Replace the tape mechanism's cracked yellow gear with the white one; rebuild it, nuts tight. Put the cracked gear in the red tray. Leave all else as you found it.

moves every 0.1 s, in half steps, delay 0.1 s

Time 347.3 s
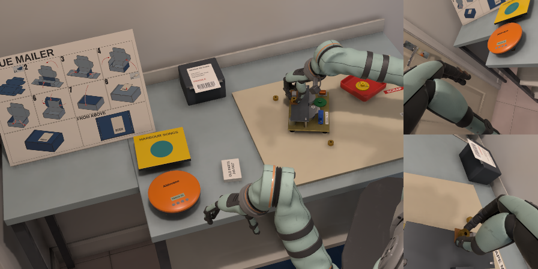C546 R545789562500600500416500554006t514527605i513553606m505538554e636750530 L499758434500600500592500460080t513510603i518411604m503411605e550770388

R501494497500398500500t499495500i500502499
R499494498500398500500t500496500i500502499e460476530
R497494499499398503500i500502500
R497494497499406503500t500499500i500501500m500499501
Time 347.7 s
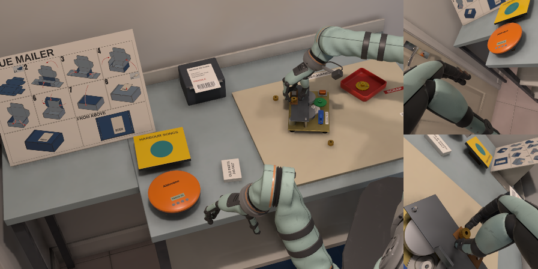C546 R546790562501600501402501481011t513523605i513556605m505538554e633741538 L499758434500600500592500460080t513510603i518411604m503411605e549770387

R499492496500440500500i500499500m500498503
R501494496500478500500t500501500i500499500m500500503
Rm500498504
Rm500500505
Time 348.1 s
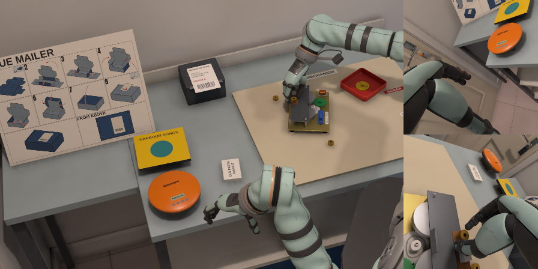C546 R545789562499600500421499439011t513522605i513556605m505536556e624739541 L499758434500600500592500460080t513510603i518411604m503411605e550770388

Rt499504500i500498500m500500505
R499498498500502500500t499506500i500495500m500501504
R500498500
R502498499500502500500t500502500i500495500
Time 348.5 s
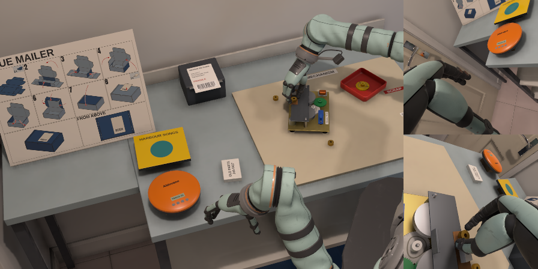C546 R545789562499600500420499440007t513525605i513554605m505536561e624739541 L499758434500600500592500460080t513510603i518411604m503411605e550770388

R501496497500504500500t500500499i501495500
R501496497500506500500t500505499i500497499
R503498497500510500500t501510497i501494497m500500498
R504498499500526500500t501514496i501490496m500500497
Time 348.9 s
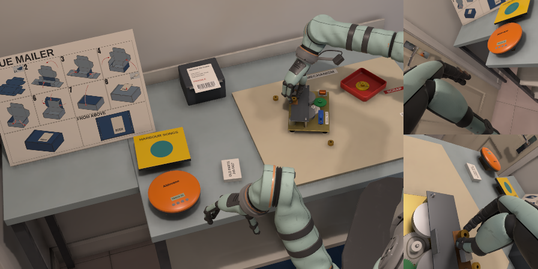C546 R545789562499600500419499442005t513526605i513551606m505536563e624739541 L499758434500600500592500460080t513510603i518411604m503411605e550770388

R502496499500548500500
R504496499500572500500t502511497i502490497m500500497e549506483
R503496497500592500500m500500497
R503496497500600500500e543514477
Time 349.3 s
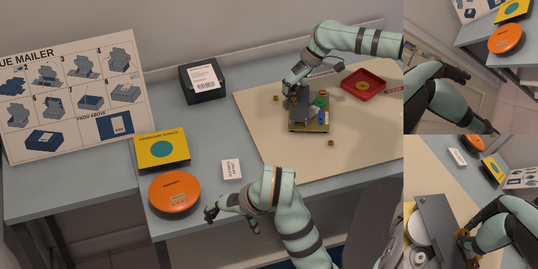C546 R545789562500600500403500474002t512529604i513552605m505537560e632740539 L499758434500600500592500460080t513510603i518411604m503411605e550770387

R501498496500600500500
R499498498501602502500t501509497m500500497e498552463
R499496498503598501500t502509497i501488496
R500496500502578499500
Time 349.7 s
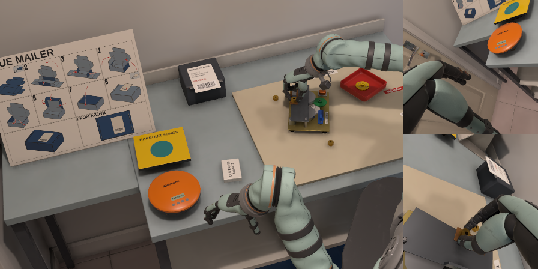C546 R545790562500600499412500547002t512530604i514552605m505537557e637746533 L499758434500600500592500460080t513510603i518411604m503411605e550770388

R500496500502552499500m500500498
R502496499502526499500
R501496497500508500500
R502496499500502500500m500501499
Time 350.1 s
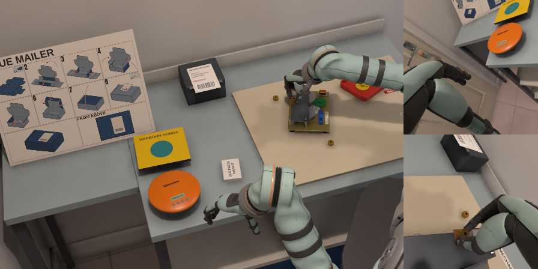C546 R545789562499600500439499579003t513528605i513551605m505537554e632754527 L499758434500600500592500460080t513510603i518411604m503411605e550770388

hold
Rt500508498i501492498
R501496497500496500500t500503499i501498499
R501496497500486500500t500499500i500501500m500499501
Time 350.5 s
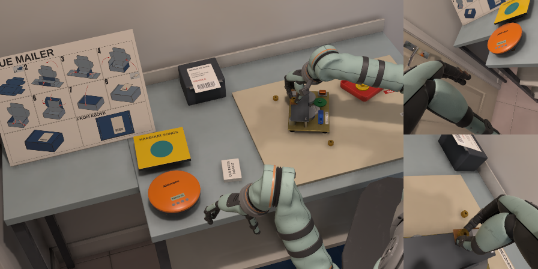C546 R545789562499600500440499580004t514528605i513551605m505538553e632754527 L499758434500600500592500460080t513510603i518411604m503411605e550770388

R503496497502452499500t500499500i500501500
R503496495500418500500t500498500i500502500e535442541
R503498497500402500500t500498500i500502500
R501496497500398500500t500497500i500502500e504440543
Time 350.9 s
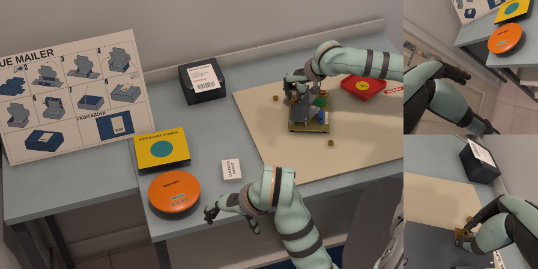C546 R545790562500600500416500555006t514527605i513554606m505537554e637747532 L499758434500600500592500460080t513510603i518411604m503411605e550770388

R500494500500398500500
R498494501501398502500
R497494497499398503500i500499500m500500503e441496518
R499494496498406501500t499499500m500500505
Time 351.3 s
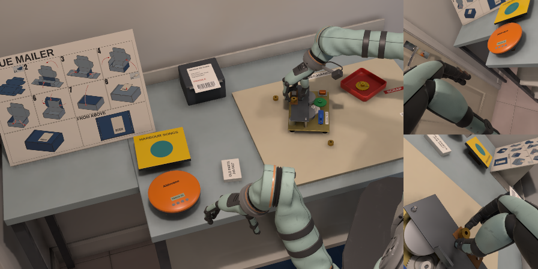C546 R545790562500600501402500481010t514524605i513556606m505537554e634738540 L499758434500600500592500460080t513510603i518411604m503411605e549770387

R499494496500442500500m500500505
R499494498500478500500
R503496497500496500500m500500502
Rm500500502
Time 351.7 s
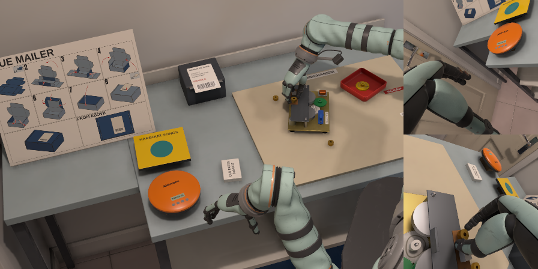C546 R545789562499600500420499439010t513523605i513555606m505537559e624737542 L499758434500600500592500460080t513510603i518411604m503411605e550770387

Rt500504500i500497500m500500503
Rt500506500i500495500
R499498498500502500500t500506500i500494500
Rt500506500i501494500
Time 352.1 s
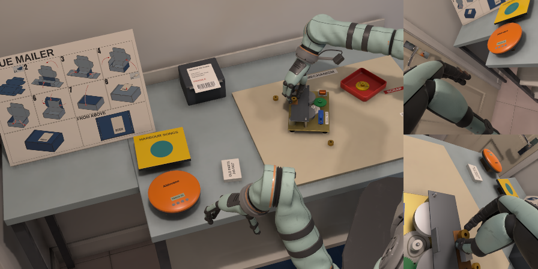C546 R545789562499600500420499440006t513526605i513553606m506536562e624738542 L499758434500600500592500460080t513510603i518411604m503411605e550770387

R501496497500502500500t500504499i501496499
R503496497500506500500t500508497i501493497m500500499
R501498497500510500500t501512495i502489495m500500497
R501498497500528500500
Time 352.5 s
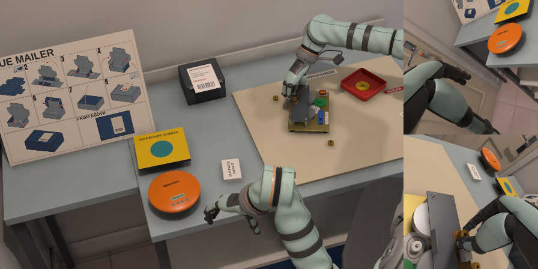C546 R545789562499600500419499442004t513527605i513551606m506537562e625738541 L499758434500600500592500460080t513510603i518411604m503411605e550770387

R503496497500548500500m500500497
R504496499500572500500i501490497m500500497
R504496499500592500500t503511497e554498486
R503496497500600500500t503510497m500500497
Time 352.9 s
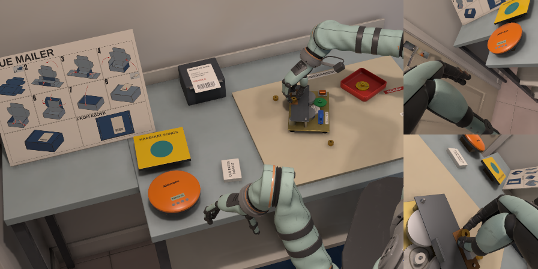C546 R545790562500600500403500474003t512529604i514551605m506537558e633737540 L499758434500600500592500460080t513510603i518411604m503411605e550770387

R503496495500602500500e523530473
R501496497501602502500
R500496500503598501500t502508498m500500498
R499496498502578499500i502487496m500500498
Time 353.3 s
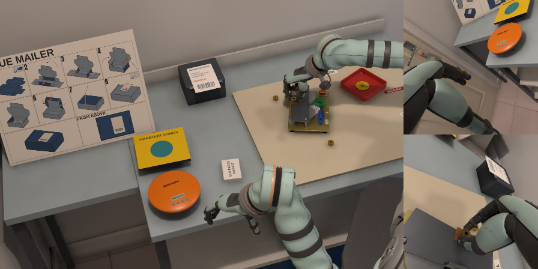C546 R545790562500600499412500548002t513529604i513552606m506537556e638743535 L499758434500600500592500460080t513510603i518411604m503411605e549770387

R499496498502554499500
R502496499502528499500
Rt502511497i501489496m500501499
hold
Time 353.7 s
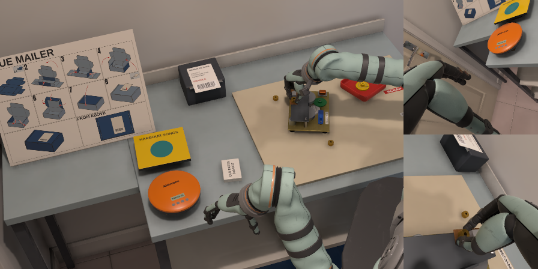C546 R545789562499600500440500580003t513528605i514550606m506537554e633751529 L499758434500600500592500460080t513510603i518411604m503411605e549770387

hold
R501496497500496500500t501506498i501495498
R501496497500486500500t499500500i501500500m500499500
R503496497500452500500t499499500i500501500
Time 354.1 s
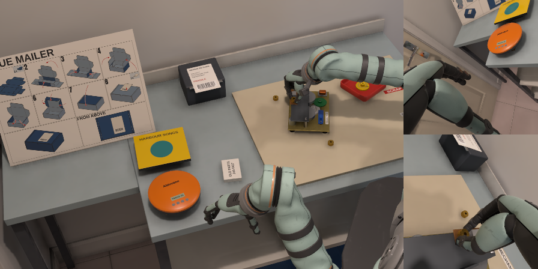C546 R545789562499600500439500579004t514528605i514551605m506538553e633751529 L499758434500600500592500460080t513510603i518411604m503411605e550770387

R503498495500418500500t500498500i500501500
R503498497500402500500t500497500i500501500e523432543
R501496497500398500500t500496500i500501500
R500494500501398502500i500501500e481460532
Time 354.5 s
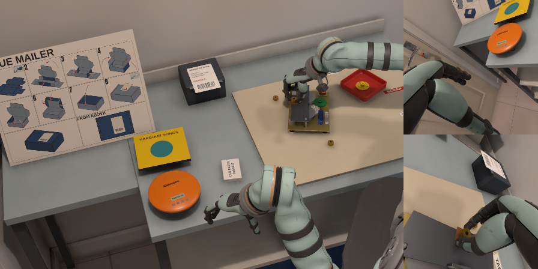C546 R546790562500600500407500538007t513526605i514554606m506537553e638740536 L499758434500600500592500460080t513510603i518411604m503411605e549770387

R500494500499400503500
R499494498498400501500
R497494497500406500500m500500501
R499494496501440502500m500500505
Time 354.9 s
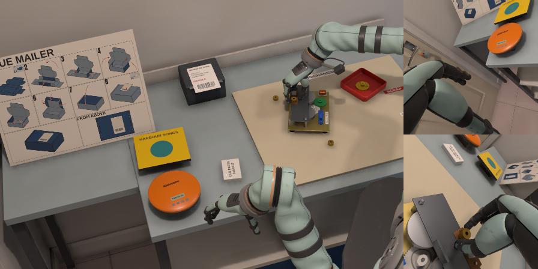C546 R545790562500600500407500463010t513523605i514555606m506537553e631735542 L499758434500600500592500460080t513510603i518411604m503411605e549770388

R501494496500478500500m500499506
Ri499500500m500499506
R501496497500500500500m500500505
hold
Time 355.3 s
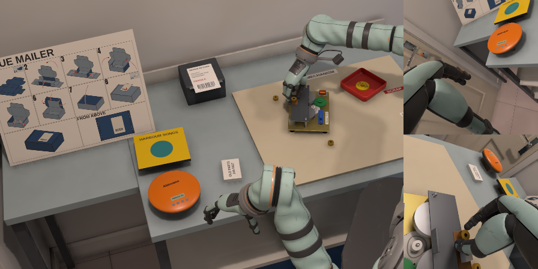C546 R545789562500600500420500440010t513523605i513555606m506536559e625735543 L499758434500600500592500460080t513510603i518411604m503411605e550770388

hold
Rt499504500i500495500
R501496497500502500500t500506500i501492500
R501496497
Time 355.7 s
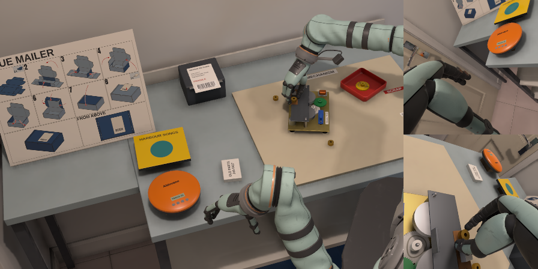C546 R545789562499600500420499440009t513524605i513555606m506536562e625735543 L499758434500600500592500460080t513510603i518411604m503411605e550770388

R501496497500504500500i501492499
R501498497500506500500t500504499i501493498
R502498499500510500500t501509497i502490496m500500498
R502498499500526500500t501513496i502487495m500500497
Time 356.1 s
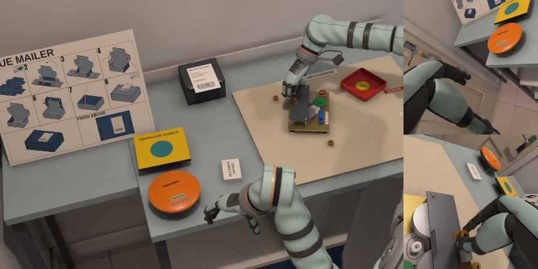C546 R545789562499600500418499442004t513526605i513550607m506536562e625735543 L499758434500600500592500460080t513510603i518411604m503411605e550770388

R504496499502548499500e537502492
R504496499502574499500m500500497
R506498500500592500500t502511496m500500497
R506498498500598500500e542500488
